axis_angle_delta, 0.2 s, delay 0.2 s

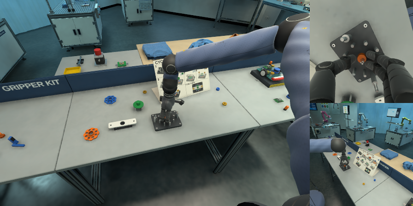R 705 -232 43, 0 0 -100, -84 55 0, 25, tips 0 -26 176, 15 22 177, -15 22 178. Base. Head -13 44. Camera 138 -25 747, 70 -16 -70, -23 -97 0

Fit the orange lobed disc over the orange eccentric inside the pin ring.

position: 0.0 0.0 6.5; rotation: 0.70 0.30 -0.65 0.1; gripper: 2.5; thumb: 0.0 0.1 0.0; index: 0.0 0.1 0.0; middle: 0.0 0.0 0.0
